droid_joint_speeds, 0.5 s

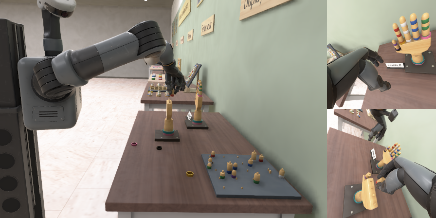R joints 109 39 -88 102 83 -53 54, 555 144 972, -1 1 -100, 77 64 0, 10, tips 17 33 123, 25 58 125, 6 60 124, -13 42 57. L joints 87 85 -83 78 -97 61 -142, 660 395 944, 0 -1 -100, -93 -38 0, 65, tips 17 -6 123, 27 -87 124, 6 -87 125, -16 -88 121. Torso joints 511. Base. Camera 223 -974 1156, 24 94 -23, 97 -25 3

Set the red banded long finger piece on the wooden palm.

[0.00, -0.07, -0.01, 0.01, -0.07, 0.00, 0.10, 1.00, 0.000, 0.000, 0.000, 0.000, 0.000, 0.000, 0.000, 0.000, 0.000, 0.000, 0.000, 0.000, 0.00, 0.00, 0.00, 0.00, 0.00, 0.00, 0.00, 0.33, 0.000, 0.000, 0.000, 0.000, 0.000, 0.000, 0.000, 0.000, 0.000, 0.000, 0.000, 0.000, 0.000, 0.000, 0.000, 0.000]
